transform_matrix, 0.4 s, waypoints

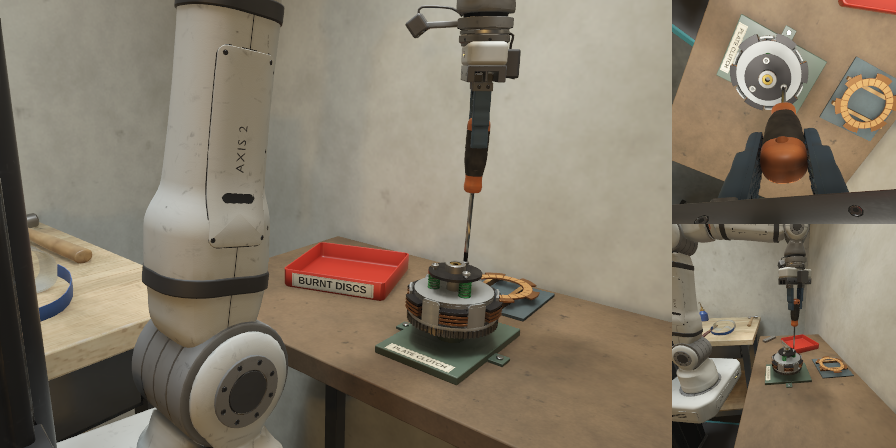R 480 34 297, 2 -1 -100, 73 68 1, 31. Camera -158 -445 384, 61 75 -26, 78 -63 2
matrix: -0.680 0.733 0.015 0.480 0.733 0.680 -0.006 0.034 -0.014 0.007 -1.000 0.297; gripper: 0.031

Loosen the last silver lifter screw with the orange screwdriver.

matrix: -0.993 0.117 0.013 0.482 0.117 0.993 0.000 0.036 -0.012 0.002 -1.000 0.290; gripper: 0.000
